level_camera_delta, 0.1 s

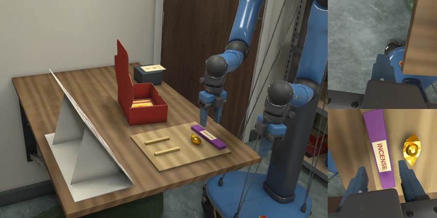R 208 651 1226, 0 100 0, -85 0 -52, 54. L 370 667 1044, -8 100 -3, -38 0 93, 0. Base. Camera 738, 2 44 90, 100 -5 0

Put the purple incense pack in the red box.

R500520499500499500500 L500500500500500500500 B500500500
